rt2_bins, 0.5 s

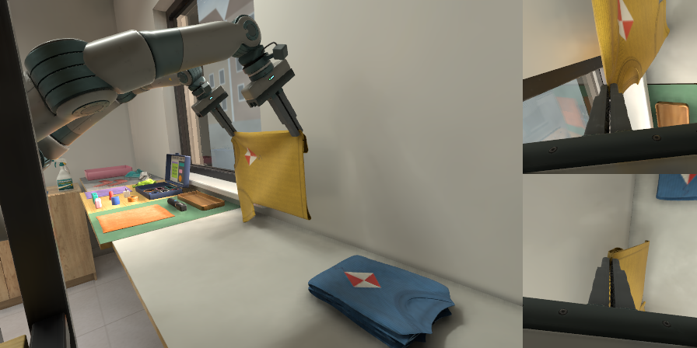R 845 -400 342, 56 10 -82, -82 -11 -57, 3. L 791 -16 344, 57 10 -82, -81 -11 -58, 4. Base. Camera 478 -1025 353, 38 91 -17, 92 -39 -6

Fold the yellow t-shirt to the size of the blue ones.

0 135 129 145 129 120 128 249 135 129 145 129 120 128 252 128 128 128
